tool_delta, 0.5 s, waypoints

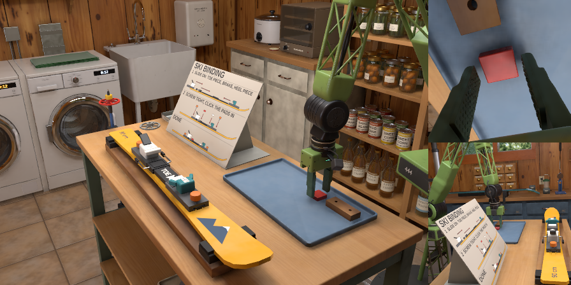R 281 607 1011, 0 100 0, -87 0 -49, 47. Base. Camera 1487, -1 40 92, 100 2 0

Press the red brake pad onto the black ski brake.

R501499510 B500500500
